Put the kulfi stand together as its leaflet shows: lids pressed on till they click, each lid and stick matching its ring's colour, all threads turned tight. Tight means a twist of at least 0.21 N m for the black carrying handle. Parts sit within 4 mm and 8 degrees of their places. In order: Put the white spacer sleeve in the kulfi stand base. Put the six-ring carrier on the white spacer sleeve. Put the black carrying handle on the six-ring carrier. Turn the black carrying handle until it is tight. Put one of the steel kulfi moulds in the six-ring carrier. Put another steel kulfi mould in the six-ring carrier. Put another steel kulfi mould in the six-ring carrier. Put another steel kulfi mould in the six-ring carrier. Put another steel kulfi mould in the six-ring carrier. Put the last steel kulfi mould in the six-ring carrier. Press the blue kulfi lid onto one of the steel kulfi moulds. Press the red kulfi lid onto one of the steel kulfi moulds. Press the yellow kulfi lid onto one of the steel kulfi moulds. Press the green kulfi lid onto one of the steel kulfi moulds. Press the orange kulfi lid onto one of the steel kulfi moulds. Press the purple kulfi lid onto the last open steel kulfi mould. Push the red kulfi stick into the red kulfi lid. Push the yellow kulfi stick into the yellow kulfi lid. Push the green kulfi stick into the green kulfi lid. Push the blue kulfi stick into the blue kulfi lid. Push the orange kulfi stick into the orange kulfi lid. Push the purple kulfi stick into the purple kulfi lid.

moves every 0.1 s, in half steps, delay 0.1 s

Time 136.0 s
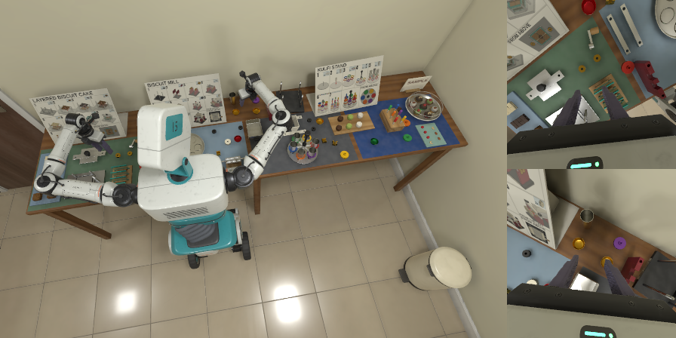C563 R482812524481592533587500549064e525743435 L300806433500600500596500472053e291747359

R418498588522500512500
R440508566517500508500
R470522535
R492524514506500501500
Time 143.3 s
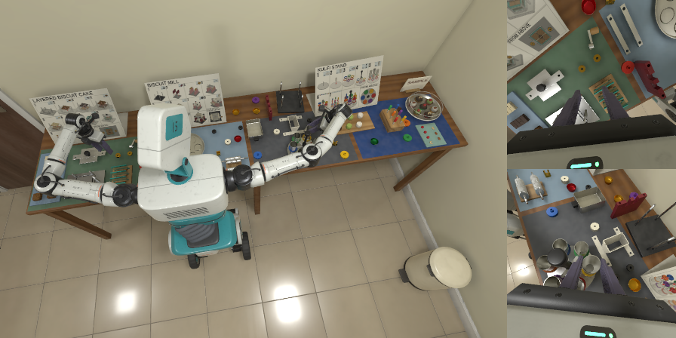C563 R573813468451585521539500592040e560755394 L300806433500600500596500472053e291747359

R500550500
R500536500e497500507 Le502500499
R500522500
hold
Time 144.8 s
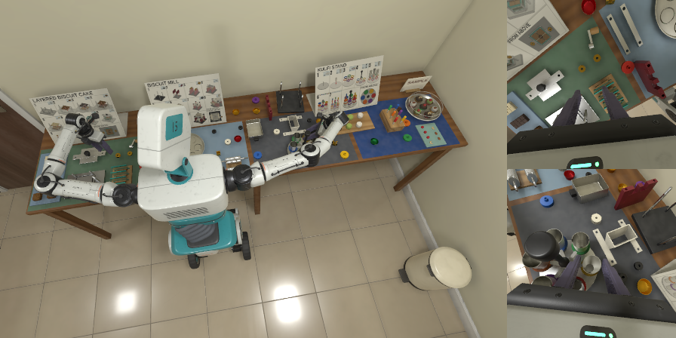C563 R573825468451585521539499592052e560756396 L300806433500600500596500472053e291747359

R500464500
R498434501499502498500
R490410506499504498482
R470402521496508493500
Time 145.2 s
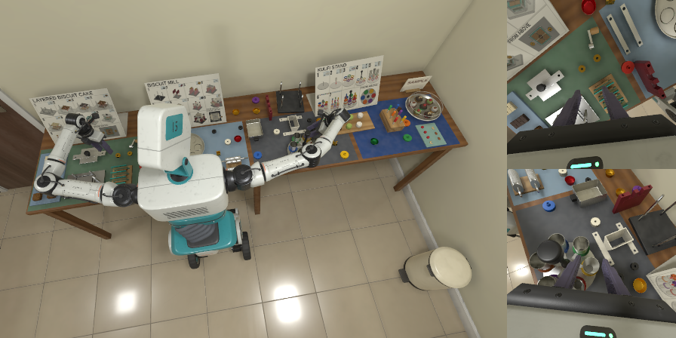C563 R573817468452585522540499592052e561755394 L300806433500600500596500472053e291747359

R448414534493516488500
R431456529488526481500
R421498514486532478500
R413518500484536477500
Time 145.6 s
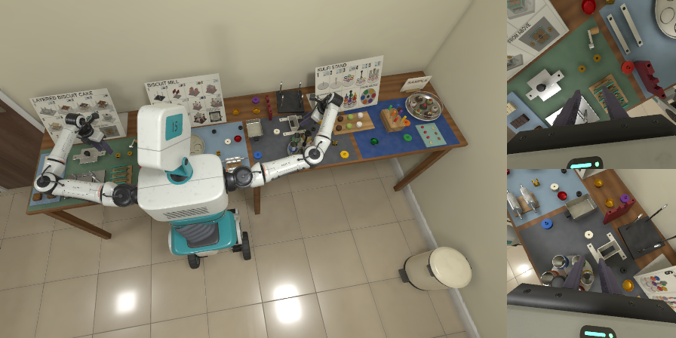C563 R561801474466591522554500584034e562753388 L299807433500600500596500472053e291747359

R401524477478542476500
R392528454471548473500
R388528438467550473500
R388526430465550477500
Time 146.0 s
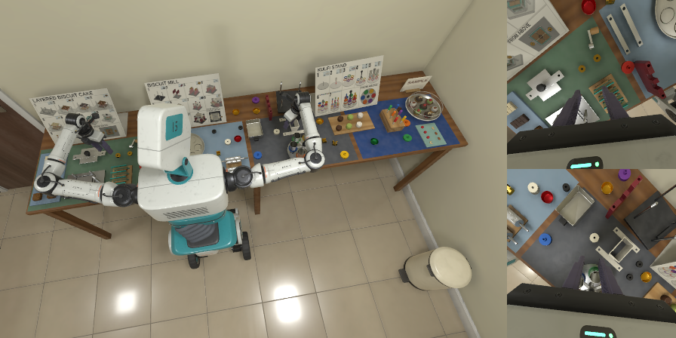C563 R542805470488598514575500566034e562753388 L300806433500600500596500472053e291747359

R390526425462552481500e475478565
R391530424461550487500e469474571
R401538428463544490500
R416552437468538494500
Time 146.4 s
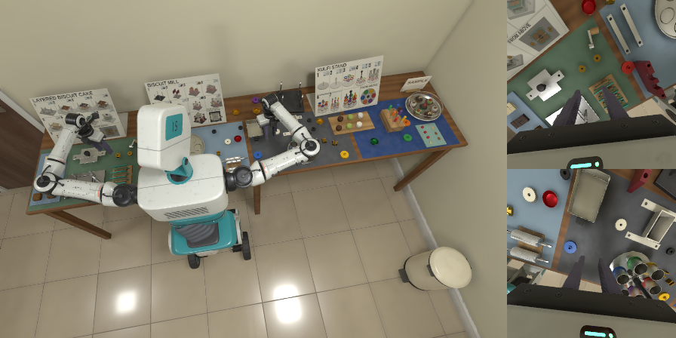C563 R515812452505599485596499529034e556749404 L300807433500600500596500472053e291747359

R441568454477526498500
R465572475486514500500
R484558489492508503500
R493540497
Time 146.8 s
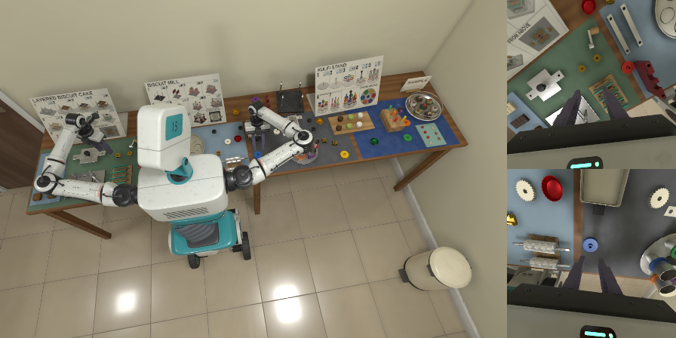C563 R504825444505595471599499513034e552751410 L300806433500600500596500472053e291747359

R500524500
R500514500
hold
hold
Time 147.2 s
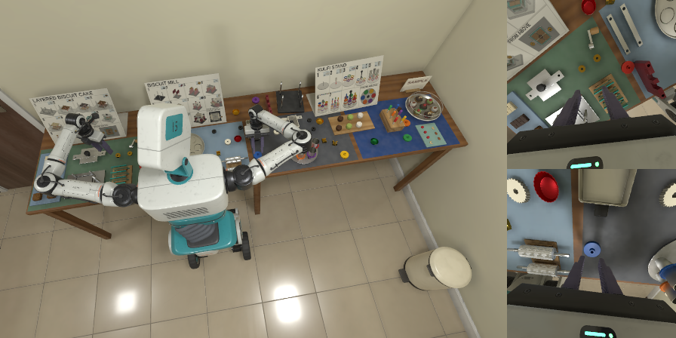C563 R503831444503595469599500511034e552753411 L300806433500600500596500472053e291747359

hold
hold
hold
R500512500
R500524500
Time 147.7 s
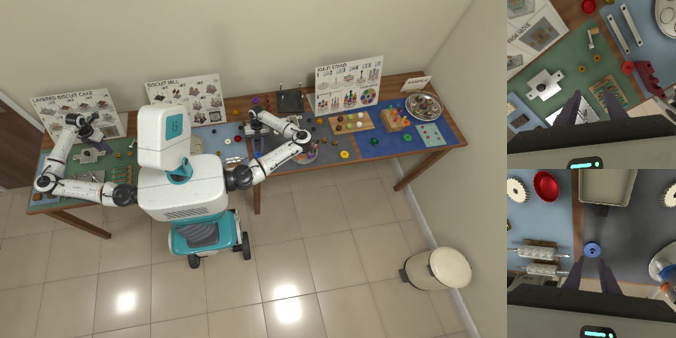C563 R503832444503595470599500511034e552753411 L300806433500600500596500472053e291747359

R500532500
R500534500
R500528500
R500518500
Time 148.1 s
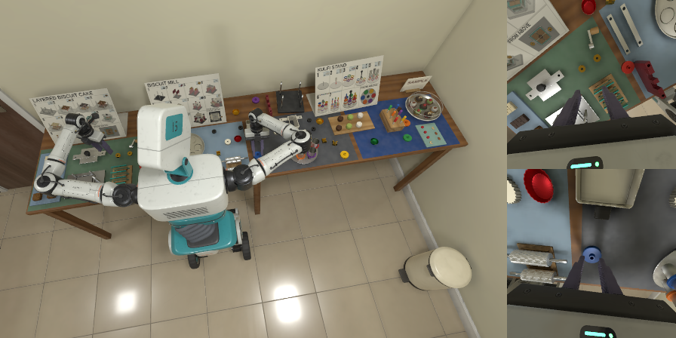C563 R503838444503595469599500511034e551754412 L300806433500600500596500472053e291747359

R500508500
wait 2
R500500500500500500466
R500502500
hold
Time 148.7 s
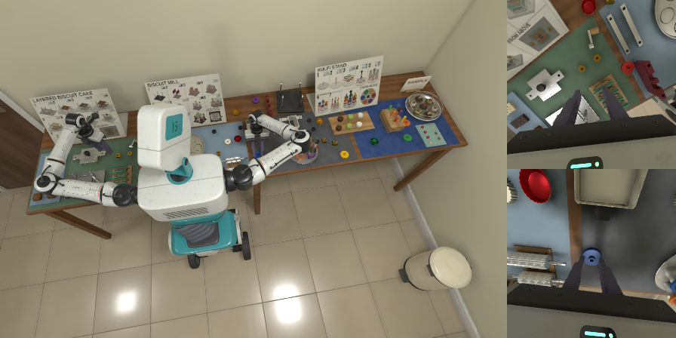C563 R503840444503595469599500511034e551755412 L300806433500600500596500472053e291747359

hold
hold
hold
hold
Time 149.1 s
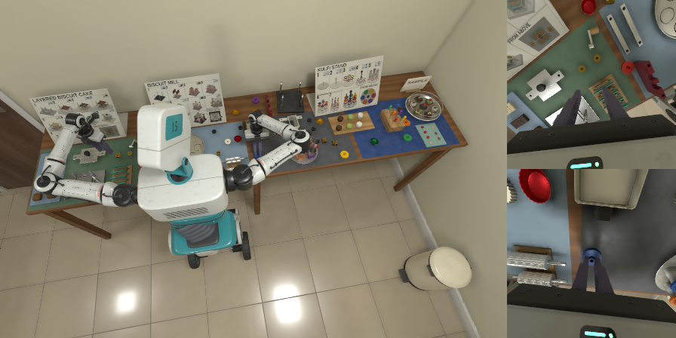C563 R503840444503595469599500512014e551755413 L300806433500600500596500472053e291747359

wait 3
R500486500
R503466501
R506438501500496500500e505476490
R514416500499494498500
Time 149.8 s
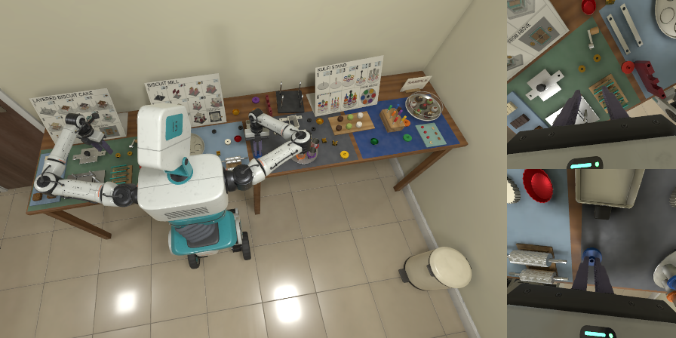C563 R504837444503595470599500512014e552754412 L300806433500600500596500472053e291747359

R538402500499486498500
R562400501499476498500
R589418503499464498500
R611442504497456499500
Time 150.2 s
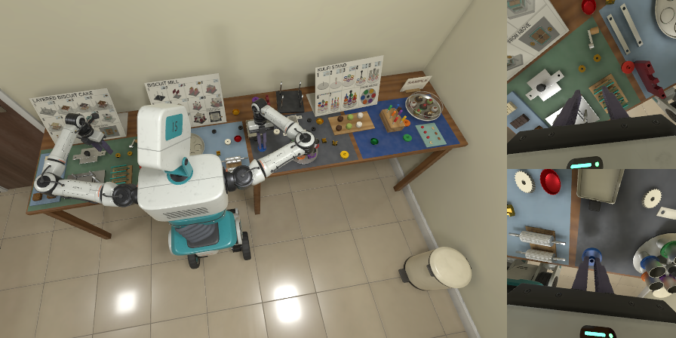C563 R512817444507595471597500522014e555749406 L300806433500600500596500472053e291747359

R625464504497452499500
R628480505499450498500
R616492505501454497500
R596500504501462497500
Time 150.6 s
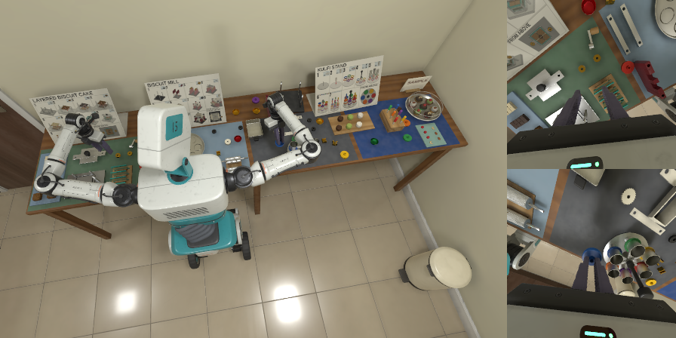C563 R540807445517595475581501558014e561752393 L300806433500600500596500472053e291747359

R560514502501476497500
R527526502499490498500
R508524502499496498500
R503514501
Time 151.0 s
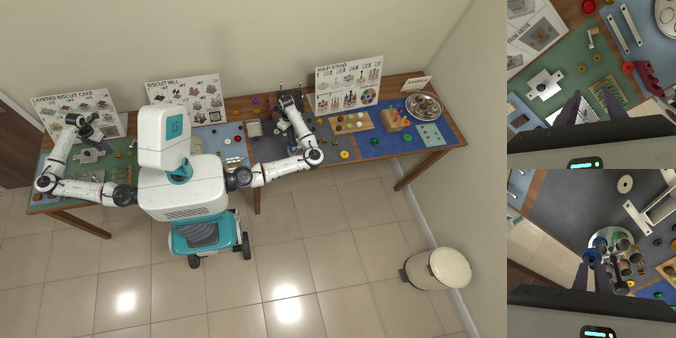C563 R551810445521595478572500569014e562753390 L300806433500600500596500472053e291747359

R500508500
hold
hold
hold
